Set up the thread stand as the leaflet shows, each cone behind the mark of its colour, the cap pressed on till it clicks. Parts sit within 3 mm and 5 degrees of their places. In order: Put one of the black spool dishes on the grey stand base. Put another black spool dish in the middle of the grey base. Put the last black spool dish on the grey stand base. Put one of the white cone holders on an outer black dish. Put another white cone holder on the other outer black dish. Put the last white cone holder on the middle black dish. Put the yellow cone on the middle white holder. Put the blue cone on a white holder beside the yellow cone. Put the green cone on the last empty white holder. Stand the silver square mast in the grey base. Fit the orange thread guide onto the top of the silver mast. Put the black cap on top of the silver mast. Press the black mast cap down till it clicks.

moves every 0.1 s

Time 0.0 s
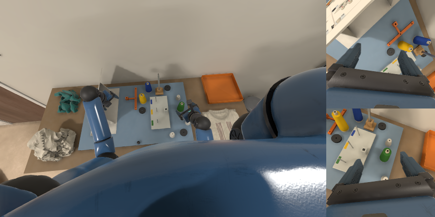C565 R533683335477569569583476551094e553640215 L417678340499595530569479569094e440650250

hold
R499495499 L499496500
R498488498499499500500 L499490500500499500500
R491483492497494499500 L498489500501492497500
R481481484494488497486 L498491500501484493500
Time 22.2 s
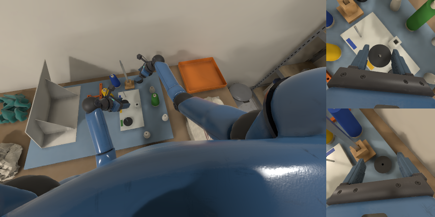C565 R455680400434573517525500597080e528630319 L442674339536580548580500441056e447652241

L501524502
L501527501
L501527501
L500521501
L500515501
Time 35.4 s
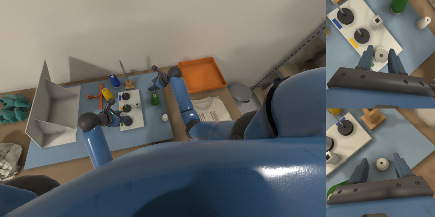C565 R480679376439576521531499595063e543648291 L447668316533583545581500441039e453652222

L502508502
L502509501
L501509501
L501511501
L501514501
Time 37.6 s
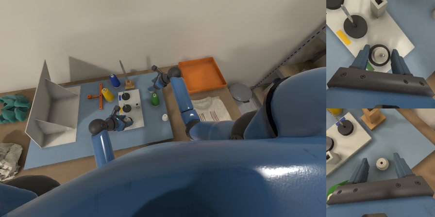C565 R480679376439576521531499595063e543648292 L447687316533583545581500441054e455651217

hold
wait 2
R500508502499500500500 L503493502
R499516502 L506483503501500500500
R498523502 L513473505502500499500
R498527502500501500500 L520466507502500498500
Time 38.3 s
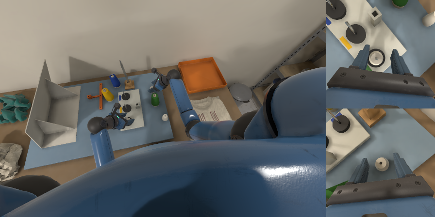C565 R479686377439577520531500595063e543648292 L451677317534582547581500441054e454651217

R499523501 L524462508503499498500
R500517501500500500472 L526461508504499497500
R500510502 L524466507503500497500
R500506502 L520473506502500498500
L515485505
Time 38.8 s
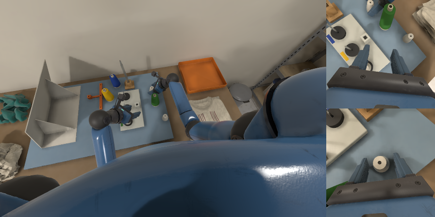C565 R479692377439577520532500595056e543648291 L463659320536578552581501442054e450652222

L510495503501500499500
L505500502
hold
hold
R501502502499500500494
hold
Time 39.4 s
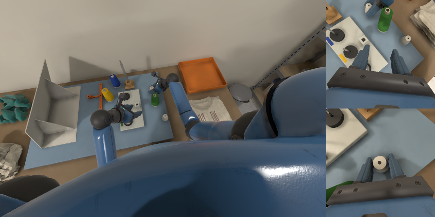C565 R479692377439577520532500595040e543648291 L465658320537577552581500442054e450652222

R501502501500500500500
hold
R500502501
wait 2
R500503502
hold
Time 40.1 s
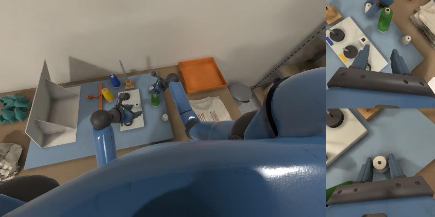C565 R479692377439577520532500595040e543648291 L465658320537577552581500442054e450652222

hold
R500494501
R499484501
R493474499
R485467497
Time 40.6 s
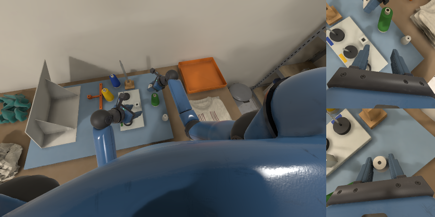C565 R476683376439577520532500595040e542648291 L465658320537577552581500442054e450652222

R476466494
R468469491
R462476490
R458483488
R457487488
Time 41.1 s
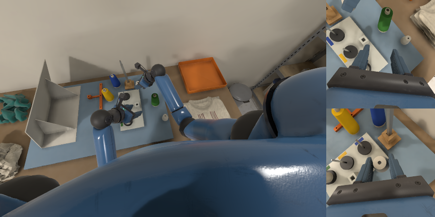C565 R459669370439577520532500595040e535646294 L465658320537577552581500442054e450652222

R457490488
R462493489
R470497491
R481504495
R490511498
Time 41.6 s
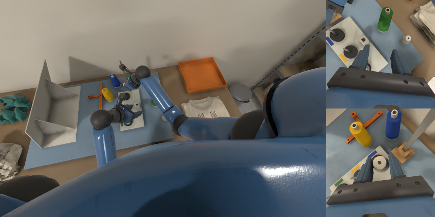C565 R440666364439577520532500595040e527644295 L465658320537577552581500442054e450652222

R497509500
R500504501
hold
hold
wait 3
R502502501
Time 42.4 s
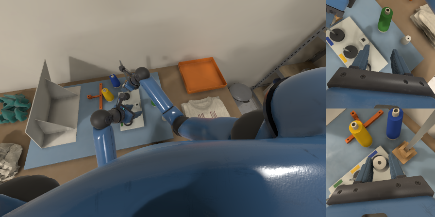C565 R439668364439577520532500595040e527644295 L465658320537577552581500442054e450652222

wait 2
R501501502
hold
R499502501
R495502499
R492502498
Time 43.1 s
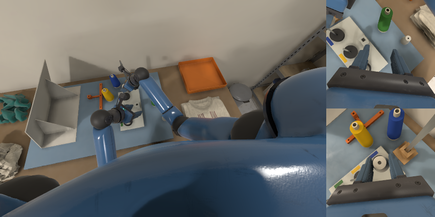C565 R438668363439577520532500595040e527644295 L465658320537577552581500442054e450652222

R489502497501500500500
R489502497
R491502498
R495503499
R498504500
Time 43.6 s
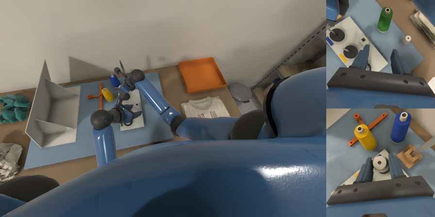C565 R433668361439577521532499595040e524643295 L465658320537577552581500442054e450652222

R500506501
R501508502
R501510502
R501512501
R501516501
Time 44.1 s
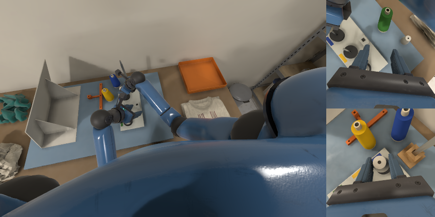C565 R433673361439577521532500595040e525643294 L465658320537577552581500442054e450652222

R501520501
R501523501
R501524501
R501521501
R501516501
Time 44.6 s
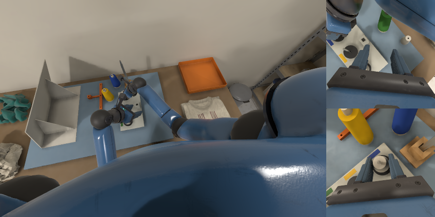C565 R433684361439577521532499595040e526644293 L465658320537577552581500442054e450652222

R501512502
R501509502
R500505502
R501503501
hold
hold
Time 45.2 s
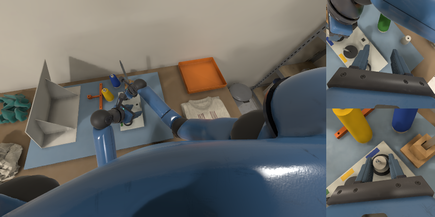C565 R433686361439576521532499595040e526644293 L465658320537577552581500442054e450652222

R501503501500500500514
hold
hold
hold
hold
hold
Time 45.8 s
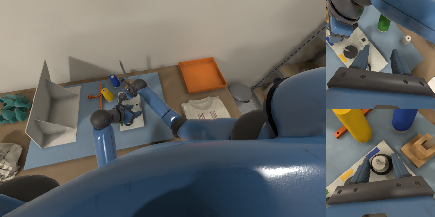C565 R433687361439576521532499595054e526644293 L465658320537577552581500442054e450652222

R505493502 L503494502
R511484503499501500500 L506488502
R520477507499503500500 L513492503500501500500
R529474512500505500500 L522500503499503500500
R536474516500507500500 L531509504499504500500
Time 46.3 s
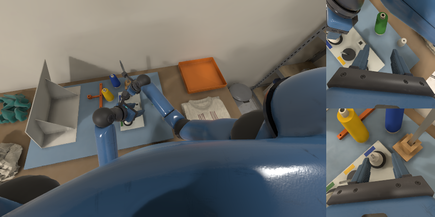C565 R442677364440576523536500593054e530646292 L470655321538577551580500440054e449652226

R540476521499508500500 L537518504499505501509
R542479523499509500500 L541523504499506501500
R542481524500509500500 L542525504498507501500
R543483524500509500500 L542525504498507501500
R543484525500509499500 L542525504499507500500
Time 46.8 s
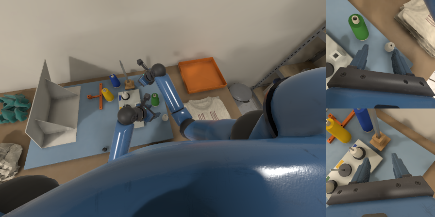C565 R464664376444576533551500586054e536647293 L492666323542579545573500432063e448653229

R544484525499509499500 L538527503499506500500
R543484524499509500500 L531527503499506500500
R539488522500507500500 L520524503500504500500
R533494519500505500500 L509520502500502500500
R523502513500504500500 L503512501
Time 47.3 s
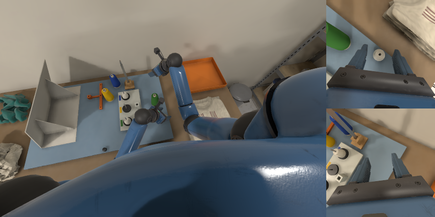C565 R486656387450577540563501578054e541646297 L506678323545580540567500426063e448653232

R513509508500503499500
R506509504
hold
hold
L501502501
L501503501
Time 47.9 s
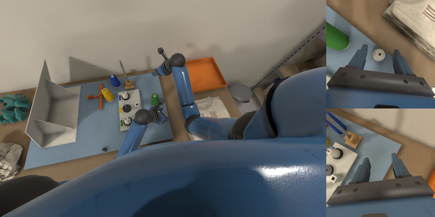C565 R490658389451577541565500576054e542646297 L506679323545580540567500425063e448653232

L502508501
L502515502500501501500
L502523502
L503527502
L502523502
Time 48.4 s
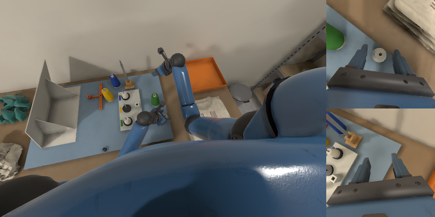C565 R490658389451577541565500576054e542646297 L506686324545580540566500425063e448653231

L502516502499500500472
L501510502
L501506502500500500500
hold
hold
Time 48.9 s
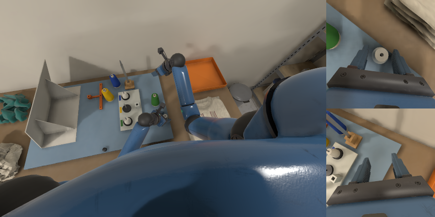C565 R490658389451577541565500576054e542646297 L507692324545580540566500425051e448653231

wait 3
L501502501500500500494
hold
hold
L500492501
L497482502
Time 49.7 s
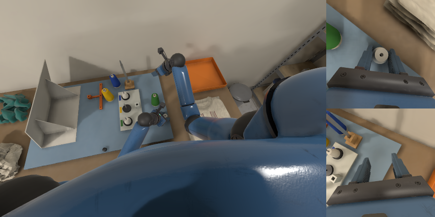C565 R490658389451577541565500576054e542646297 L506689324545580540566500425040e448653231

L486475505500499500500
L473473509500497500500
L461477511499496500500
L454482513500495501500
L451485514500495501500
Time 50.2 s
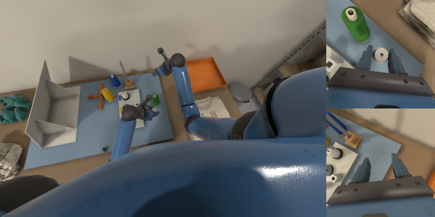C565 R490658389451577541565500576054e542646297 L490677328543580542570500429040e448653231

L450486514500495500500
L450486514500495500500
L451486514500495501500
L450486514500495501500
L450487514499495501500
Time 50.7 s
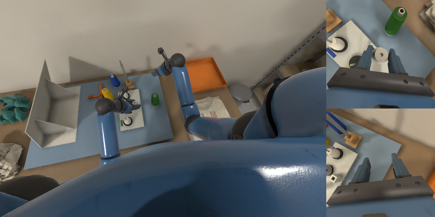C565 R490658389451577541565500576054e542646297 L462668334539580546576500435040e449653236

L454491513499495501500
L459496512500496500500
L471504509500497500500
L484511506
L494509503
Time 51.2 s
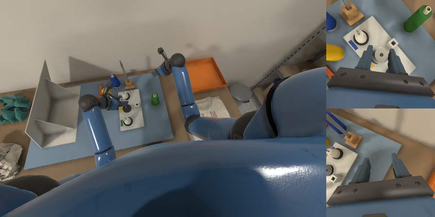C565 R490658389451577541565500576054e542646297 L442667339536580548580500440040e446652243

hold
hold
hold
L502505502
L502508502500499500500
L501509502
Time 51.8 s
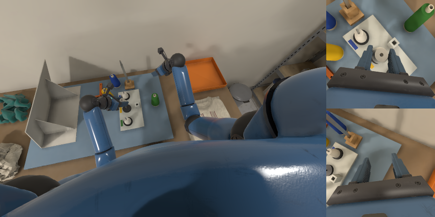C565 R490658389451577541565500576054e542646297 L442669339536580548581500441040e446652242

L501509502
L501511501
L501513501
L501518502
L501522502
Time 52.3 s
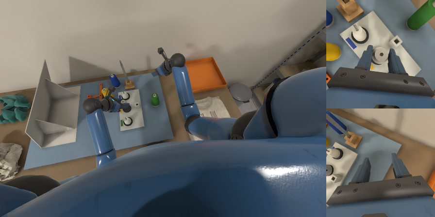C565 R490658389451577541565500576054e542646297 L443675339536580549581500441040e447653240

L501524501
L501523501
L500518501
L500513501
L501510501
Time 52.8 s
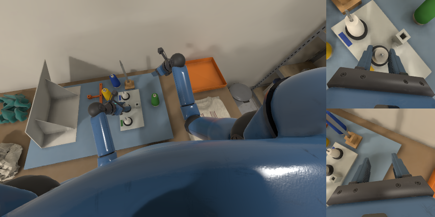C565 R490658389451577541565500576054e542646297 L442685339536580549581500441040e448653238

L501507501
hold
hold
L501503502500500500514
hold
hold
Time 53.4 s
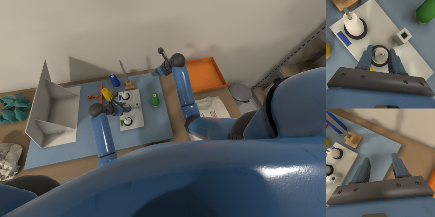C565 R490658389451577541565500576054e542646297 L442687339536580549581500441042e448653238

hold
hold
hold
R496494500 L498493497
R490487498500499501500 L495484492
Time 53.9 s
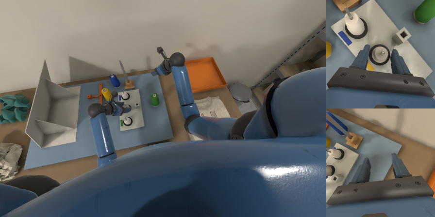C565 R488656388451577541565500576054e542646297 L441684338536580549581500441054e448653237

R476486493500497501500 L490475484
R462490488500496500521 L487470477501499500500
R453496485501495500500 L484467472501498499500
R449502484501493501500 L483467468501498499500
R449504483500493502500 L482467468501498499500
